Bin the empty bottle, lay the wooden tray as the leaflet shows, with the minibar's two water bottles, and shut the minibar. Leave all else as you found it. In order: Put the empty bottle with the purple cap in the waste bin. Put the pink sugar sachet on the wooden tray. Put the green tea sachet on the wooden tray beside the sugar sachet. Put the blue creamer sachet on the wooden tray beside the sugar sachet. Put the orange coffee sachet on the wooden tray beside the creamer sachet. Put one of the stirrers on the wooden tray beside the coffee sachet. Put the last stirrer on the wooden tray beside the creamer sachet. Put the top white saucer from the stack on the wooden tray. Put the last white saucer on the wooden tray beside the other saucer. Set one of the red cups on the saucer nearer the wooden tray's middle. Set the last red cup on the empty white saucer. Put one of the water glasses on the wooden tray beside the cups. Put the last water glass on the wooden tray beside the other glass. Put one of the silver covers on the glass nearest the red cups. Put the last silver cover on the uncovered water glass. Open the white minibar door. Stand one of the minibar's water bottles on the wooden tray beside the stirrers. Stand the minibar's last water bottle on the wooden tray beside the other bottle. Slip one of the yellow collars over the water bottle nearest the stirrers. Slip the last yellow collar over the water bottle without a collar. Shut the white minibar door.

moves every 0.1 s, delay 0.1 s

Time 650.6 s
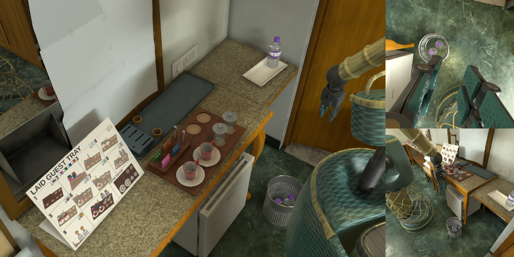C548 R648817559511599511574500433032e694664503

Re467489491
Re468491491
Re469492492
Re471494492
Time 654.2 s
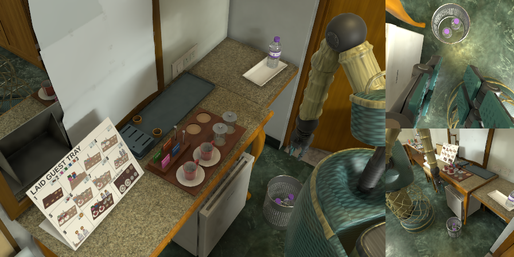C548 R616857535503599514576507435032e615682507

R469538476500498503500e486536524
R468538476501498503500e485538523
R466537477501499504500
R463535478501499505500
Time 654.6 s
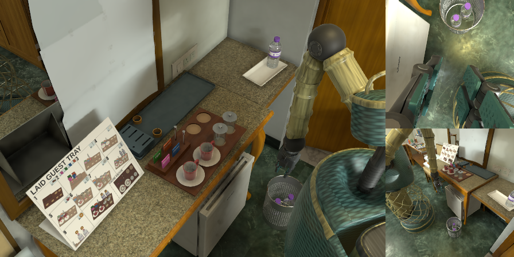C548 R602875524499599515577510437032e606698516

R460532479502497506500e501540529
R456528481502496508500e513543536
R453523484502496510500e513541532
R450519487503496511500e506539523
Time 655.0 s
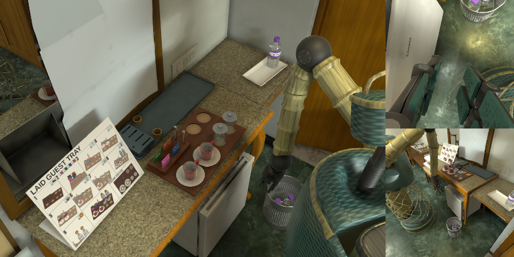C548 R585889514490598517578518440032e604716527

R448517487503496511500e509542524
R447517488503496510500e506543521
R448517489502497508500e503544517
R448517488502497506500e500543513
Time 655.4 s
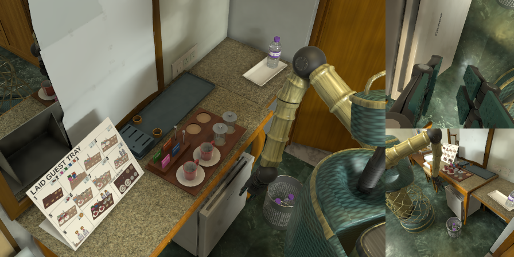C548 R562897508475595520577532445032e605733536

R449517489e497544509
R452516490500499502500e500545509
R462513492e504540509
R475509495e505529507
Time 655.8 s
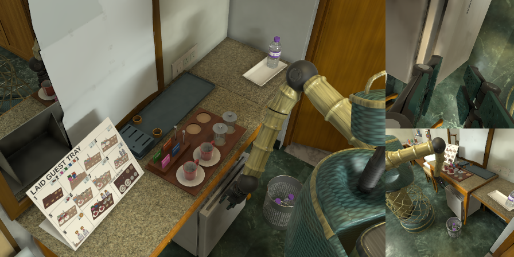C548 R540905503470593521577536448032e603752540

R488503498
hold
hold
hold
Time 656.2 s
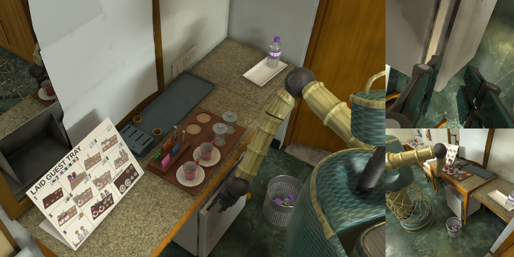C548 R533907502470593521577537448032e604759541

hold
R500500500
hold
R501500500
hold
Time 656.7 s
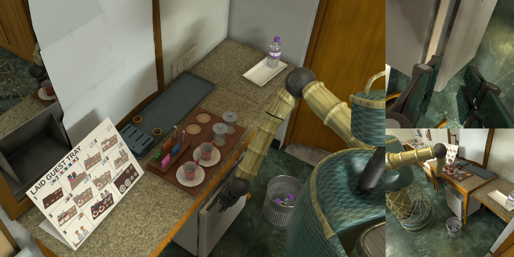C548 R533907502469593521577537448032e604759541

hold
R497512507500501500500
R494524514500502499500
R494525514
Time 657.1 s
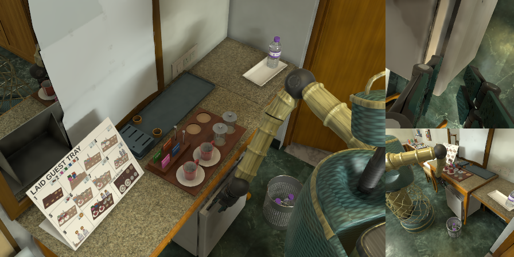C548 R533911504470593521576537447032e604761541

R495518510
R497514506
R498513503
R498511502
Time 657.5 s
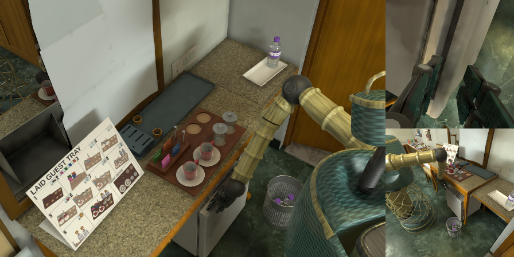C548 R531919508471593521576536446032e602768541

R500509499
R503505497500499500500
R506502497500498500500
R508501495499497500497
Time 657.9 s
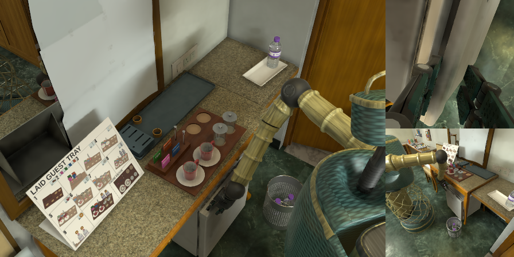C548 R531922508470593521577536447033e602772541

R511501494499497499500
R516502491500495499500
R520502489500494499500
R522502490499493498500
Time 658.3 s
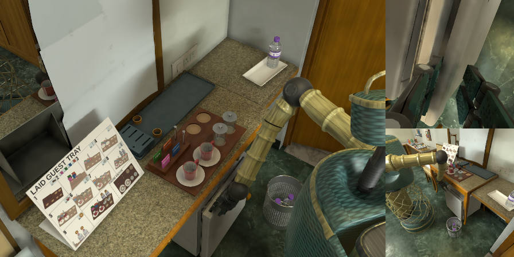C548 R535922506468593519579537451030e605772542

R523501490499491498500
R528499489499489498500
R535498488499488497500
R540498488499487496500
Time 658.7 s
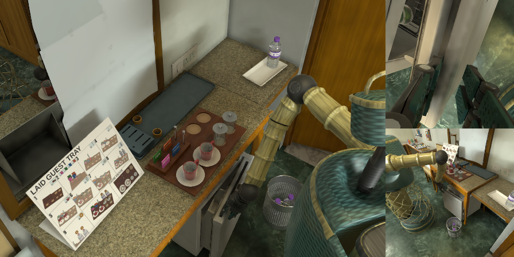C548 R546923501468594514586534462029e609771545

R542499489499485496500
R542499492499485497500
R544499494499486497500
R544499496499486497500
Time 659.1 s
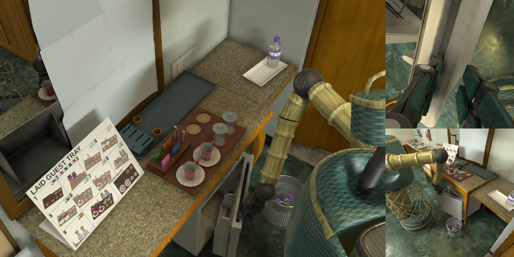C548 R565922497471595506594530482030e614766548

R543500499499486497500
R543500502499486497500
R544500504500485497500
R543500506500485497500
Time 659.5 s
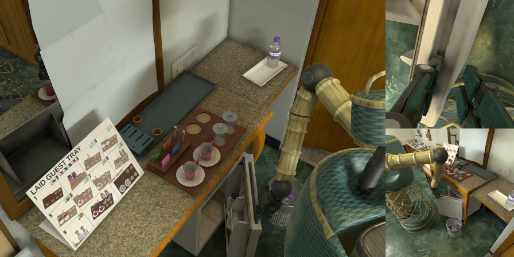C548 R585922497474597499597526503029e622763551

R543500508500486497500
R542499511501486497500
R542499514501485497500
R540500516500485497500
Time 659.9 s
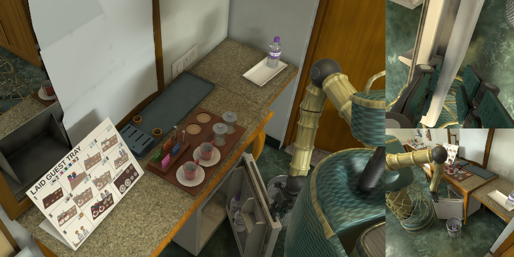C548 R603922501478597495594522525030e630758554

R539500518501486497500
R538499521501486497500
R537499522501486497500
R536500524501486497500
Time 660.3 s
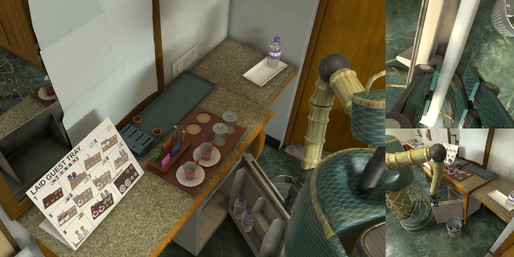C548 R621922510484598492587518546030e637753555

R534500525501486497500
R528500523502488498500
R520500518502491499500
R510499509501495499500
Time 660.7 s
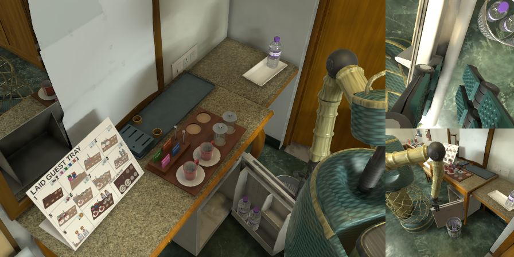C548 R635922520488599491577515562029e644749556

R503499503
hold
hold
R499485500
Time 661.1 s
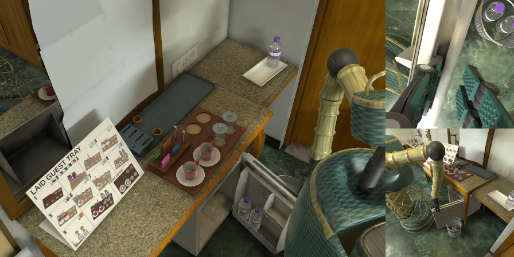C548 R636921522489599491575514564029e645748556

R495470498500500500512
R478472490
R460483482
R451491480500501499500
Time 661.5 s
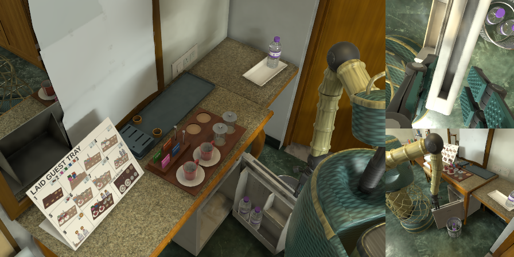C548 R630912519489599492575514564041e641739554

R451494480502504499500
R458502485505508498500
R466511492508512498500
R474517498509515497500e454518479
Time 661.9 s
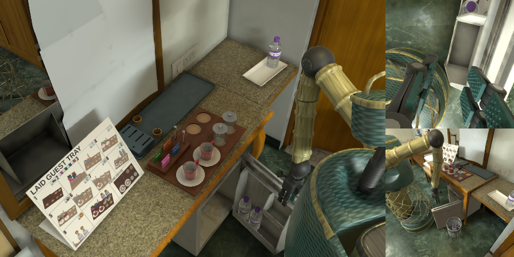C548 R610911511491600498581509558041e615736543

R483518502510516497500e465520484
R487519503510516497500e476523490
R488518503510516497500e485524495
R488518503510515497500e490526498
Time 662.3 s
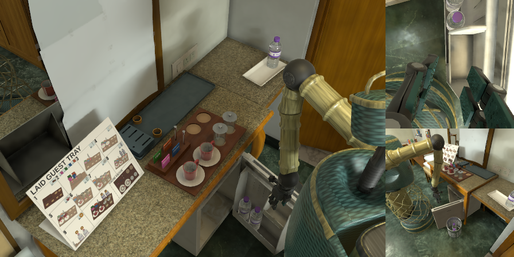C548 R602919512497599513593498537041e599745536

R489517502510515497500e496527502
R488517502510516497500e502529506
R489517503510516497500e507531509
R489517502510516497500e513536512
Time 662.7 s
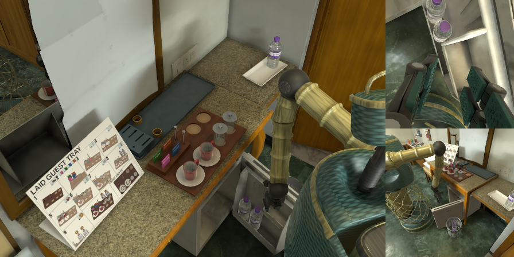C548 R597927513507596528599489512041e597757536

R488517502510516497500e516540513
R488517502510516497500e520543513
R488516502510515497500e521545511
R489516502510515497500e521549508
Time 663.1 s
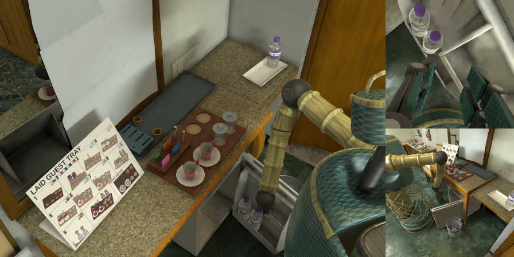C548 R592934514520590538598484486041e603774541

R489517502510515497500e511544501
R489517502510515497500e495537491
R488516502511516497500e489532487
R488516501510516497500e500538491
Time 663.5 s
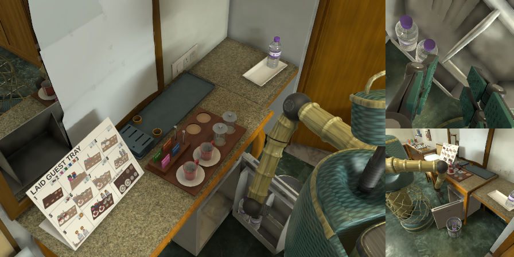C548 R587942515535582545590483460041e608792542

R488517501510515497500e504541491
R489518502510515497500
R487517502510515497500
R486517502510515497500e492535481
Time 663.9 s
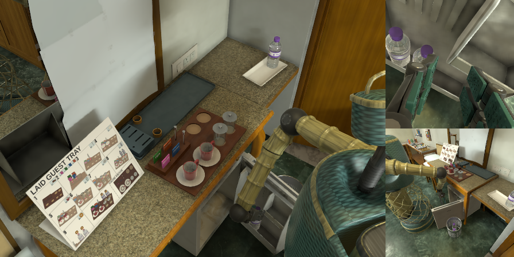C548 R582949516550573546577487437041e607809537

R487518502510515497500e503541483
R487520501510515497500e500541479
R487521503510515497500e493536475
R483525508509513498500
